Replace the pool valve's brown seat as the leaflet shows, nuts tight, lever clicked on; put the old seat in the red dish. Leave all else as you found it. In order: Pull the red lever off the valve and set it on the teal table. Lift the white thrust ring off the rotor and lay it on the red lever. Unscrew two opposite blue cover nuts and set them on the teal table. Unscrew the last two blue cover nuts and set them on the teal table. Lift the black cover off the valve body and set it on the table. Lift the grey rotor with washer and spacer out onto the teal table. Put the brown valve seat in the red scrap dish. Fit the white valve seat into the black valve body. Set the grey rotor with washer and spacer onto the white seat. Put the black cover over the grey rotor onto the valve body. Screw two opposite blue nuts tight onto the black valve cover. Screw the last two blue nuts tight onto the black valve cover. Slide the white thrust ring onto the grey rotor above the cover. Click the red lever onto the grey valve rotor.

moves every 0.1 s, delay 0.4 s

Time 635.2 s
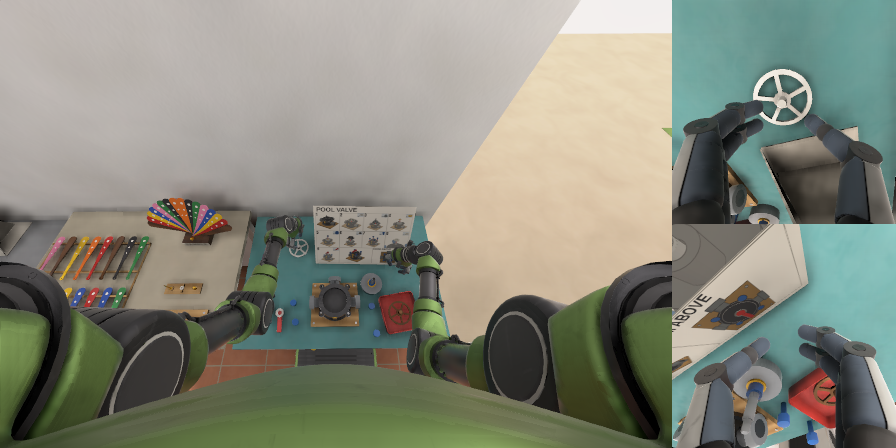C560 R565744336501600501587499450031t500476646i512524646m488524647e556657250 L454742367498600496542505591045t500532645i512469646m488469647e445652274 E500560

hold
hold
hold
hold
L500503496t500496500i500505500m500505500
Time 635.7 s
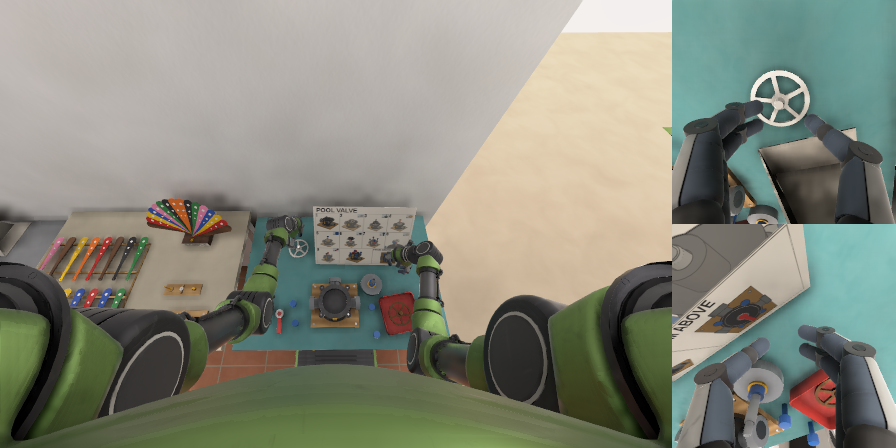C560 R565744335501600500587499450031t500476646i512524646m488524647e556657249 L454742366498600495542505591045t500532645i512469646m488469647e445652273 E500560

L500507493499499500500
L500514492t500496500m500505500
L500520495t500496500i500505500m500505500
L500525498t500496500i500505500m500504500
L500527499t500499500i500501500m500501500
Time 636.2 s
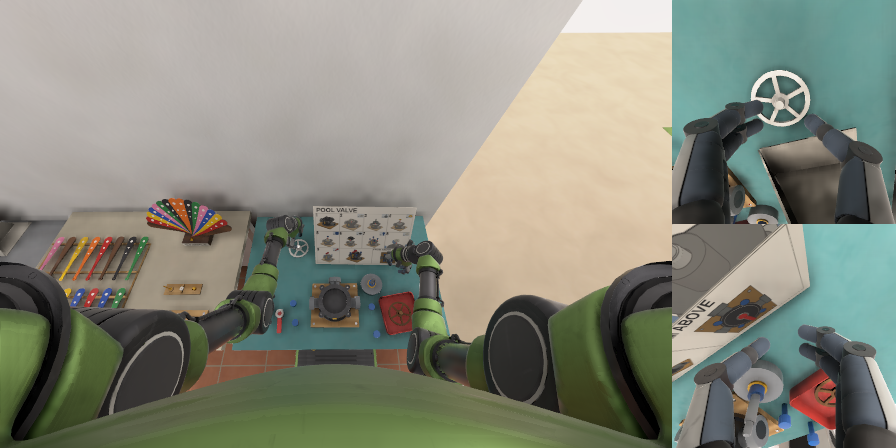C560 R565744335501600500587499450031t500476646i512524646m488524647e556657249 L454742366498600495542505591044t500531645i512470646m488470647e445652273 E500560

L500526499t500495499i500504499m500504499
L500521499t500498500i500501500m500501500
L500514498t500494499i500505499m500505499
Lt500500501i500500501m500500501
Lt500495499i500504499m500505499
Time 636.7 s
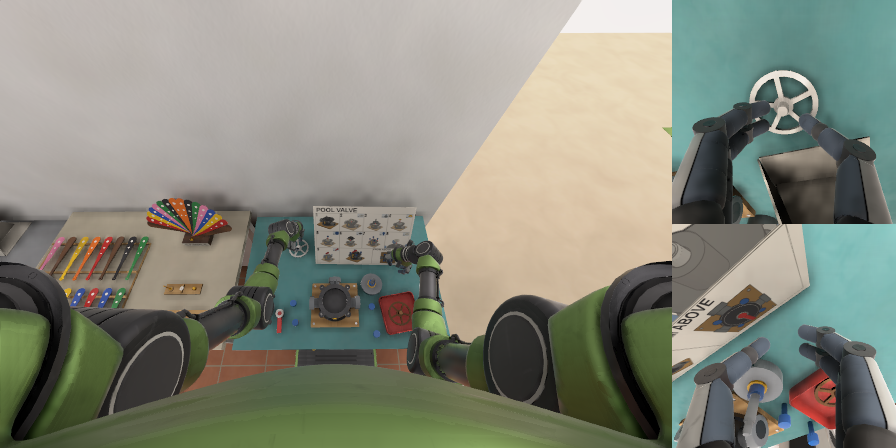C560 R565744335501600500587499450031t500476646i512524646m488524647e556657249 L454750365498600494541506591031t500525645i512477646m488477647e445651277 E500560

Lt500502501i500498501m500498501
Lm500498500
hold
Lt500496500i500504500m500504500
Li500505500
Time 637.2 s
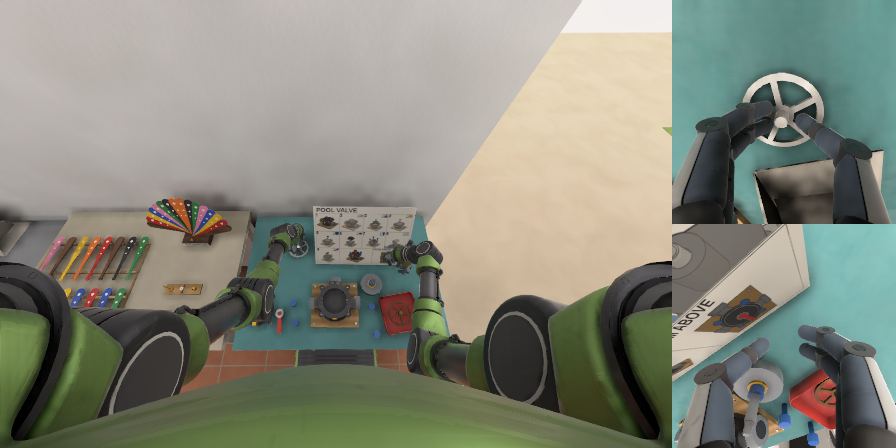C560 R565744335501600500587499450031t500476646i512524646m488524647e556657249 L454756365497600494541506591024t500521645i512480646m488480646e445650281 E500560

Lt500495500i500505500
Lt500495500i500505500m500505500
Lt500495500i500505500m500505500
Lt500495500i500505500m500505500
Lt500495500i500505500m500501500
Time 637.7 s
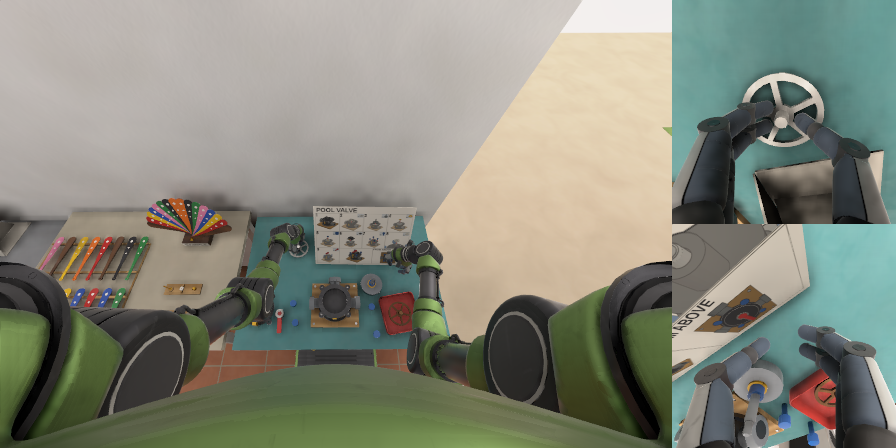C560 R565744335501600500587499450031t500476646i512524646m488524647e556657249 L454756365498600494541506591021t500519645i512481647m488481647e445650281 E500560

Lt500499500i500501500m500501500
Lt500492496i500507497m500507497
Lt500485493i500513494m500513495
L500499499t500480489i500518492m500518492
L500494500
L500487500
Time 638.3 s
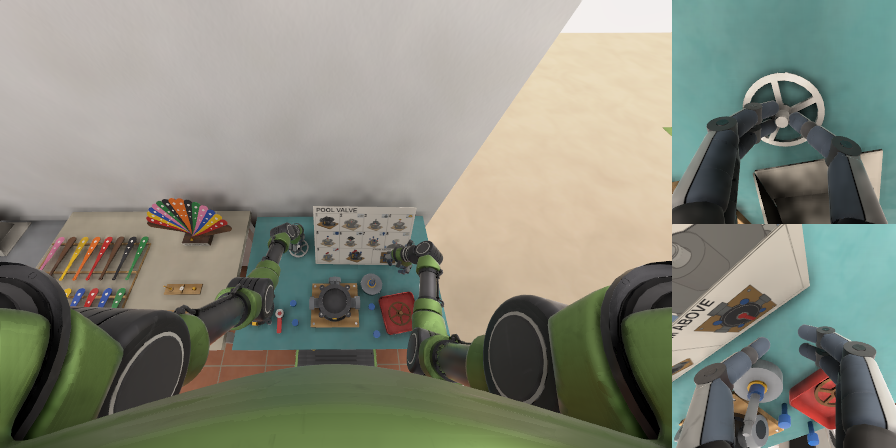C560 R565744335501600500587499450031t500476646i512524646m488524647e556657249 L454756365498600494541506591011t500513646i512486648m488485647e445650281 E500560

L500476499
L499467499
L499463499
L499465499
L500475499
hold
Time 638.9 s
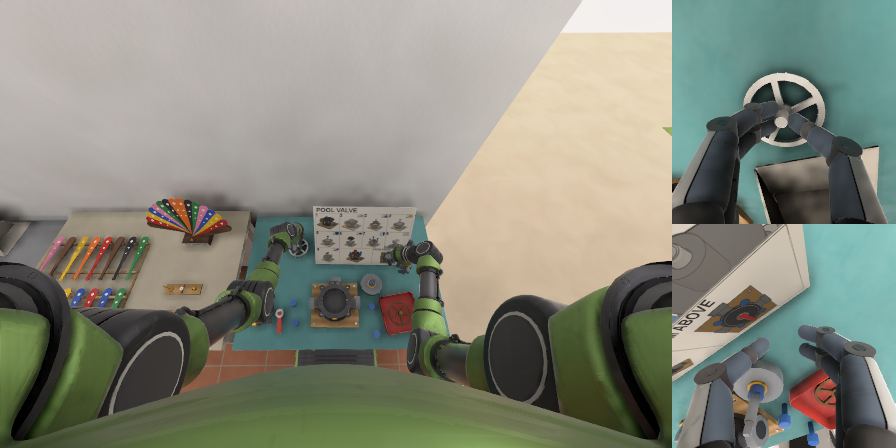C560 R565744335501600500587499450031t500476646i512524646m488524647e556657249 L454753365498600494541506591009t500512644i512486647m488485647e445651278 E500560

hold
L500498499
hold
hold
B499500500
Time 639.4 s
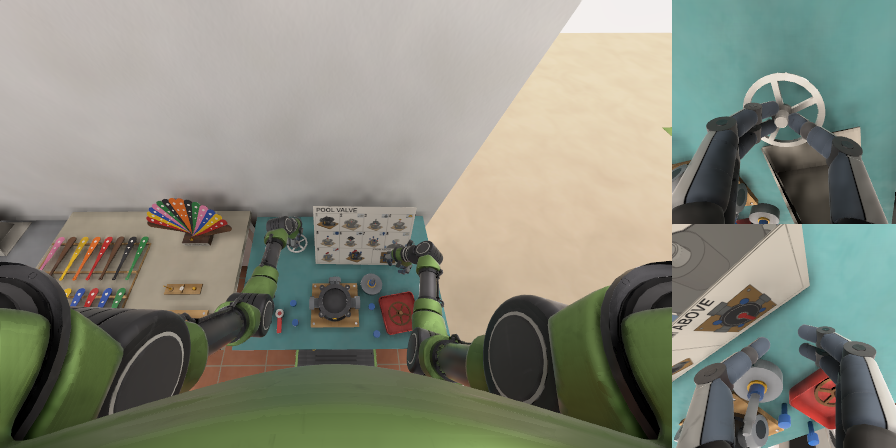C560 R565744335501600500587499450031t500476646i512524646m488524647e556657250 L454741365498600495541506591009t500512644i512486647m488485647e445653272 E500560

B493500500
B481500500
B466501500
B453502500
B444502500
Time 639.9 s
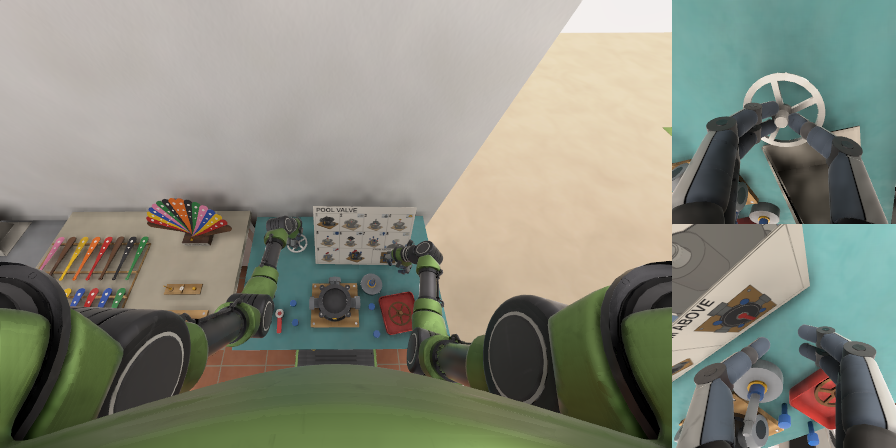C560 R565744335501600500587499450031t500476646i512524646m488524647e556657249 L454741365498600494541506591009t500512644i512486647m488485647e445653271 E500560

B437501500
B434501499
B435502499
B440502500
B448501500
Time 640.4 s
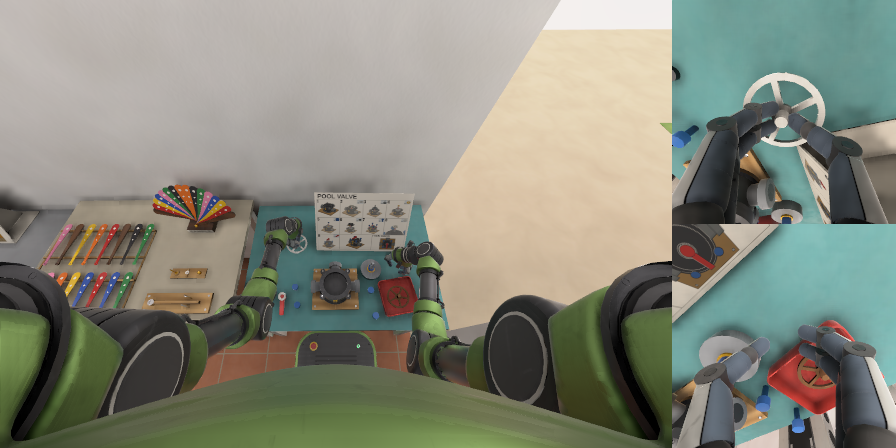C560 R565744334501600500587499450031t500476646i512524646m488524647e556657251 L454741364498600494541506591009t500512644i512486647m488485647e445653272 E500560

B458501500
B470501500
B484501500
hold
hold
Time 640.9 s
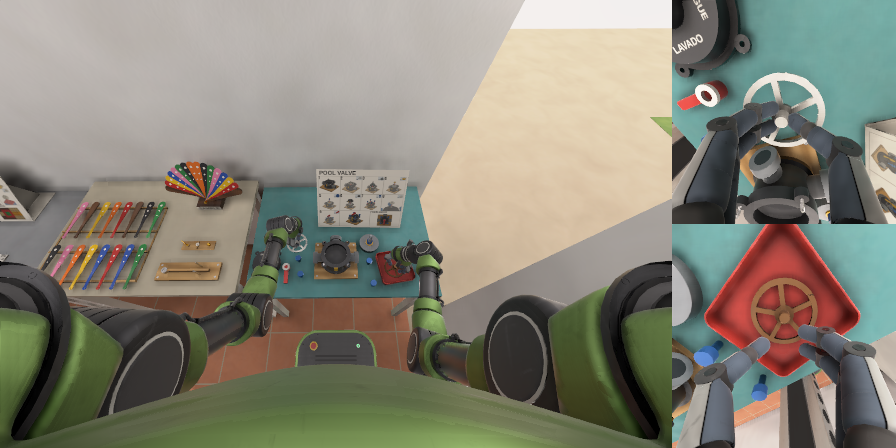C560 R565744336501600501587499450031t500476646i512524646m488524647e556657253 L454741366498600495541506591009t500512644i512486647m488485647e445653275 E500560

hold
R500500500
hold
hold
hold
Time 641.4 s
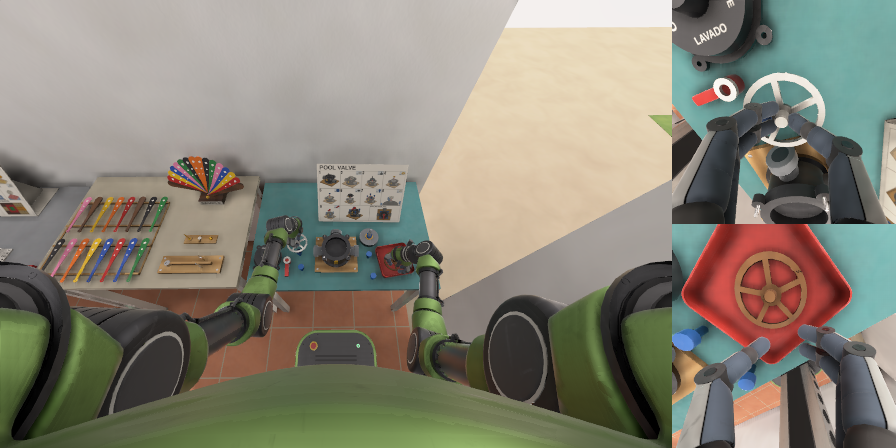C560 R565744335501600500587499450031t500476646i512524646m488524647e556657250 L454741365498600494541506591009t500512644i512486647m488485647e445653272 E500560

hold
hold
hold
hold
hold
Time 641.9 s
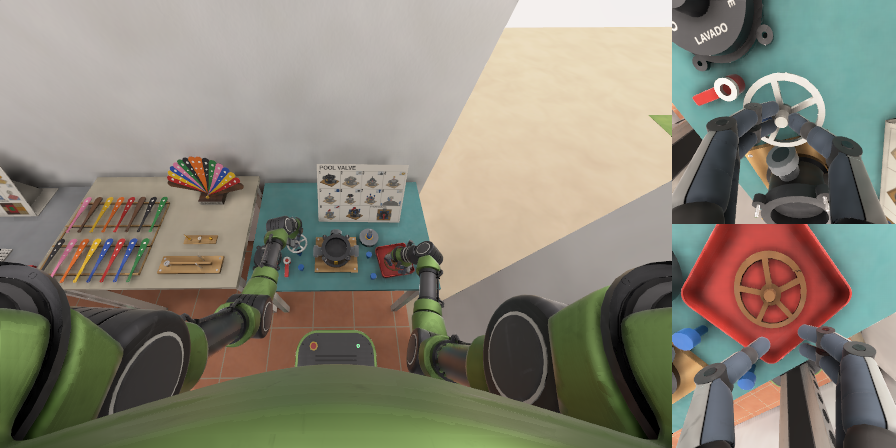C560 R565744335501600500587499450031t500476646i512524646m488524647e556657250 L454741365498600495541506591009t500512644i512486647m488485647e445653272 E500560

hold
R493494509500502500500i500499500m500499500 L510490497500503500500
R486488522500504500500 L521481495500507500500
R476480540499507499500 L538469493499512501500
R469474552499509499500 L552462490499516501500
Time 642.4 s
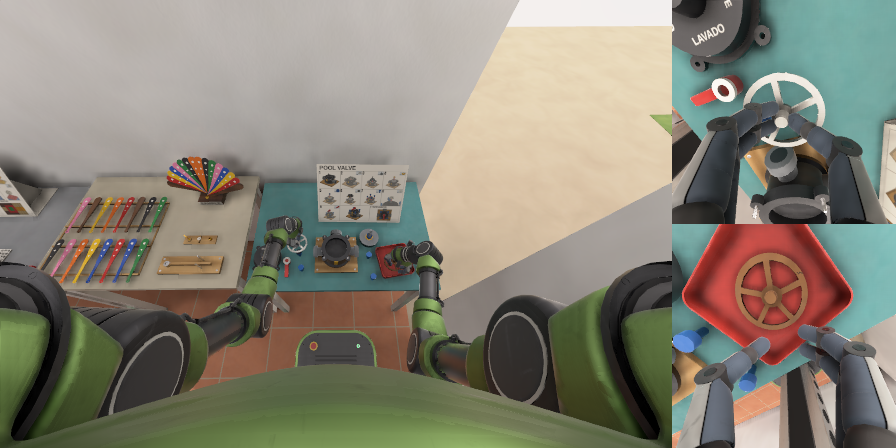C560 R565744335501600500587499450031t500476646i512524646m488524647e556657249 L454741365498600494541506591009t500512644i512486647m488485647e445653271 E500560

R464470560499510499500 L564463487499520501500
R461469563499511499500 L572470485499523501500
R460472565499512499500 L576480484499526501500
R459477565500512499500 L577490484498526501500
R463484558500510500500 L569501485498523501500
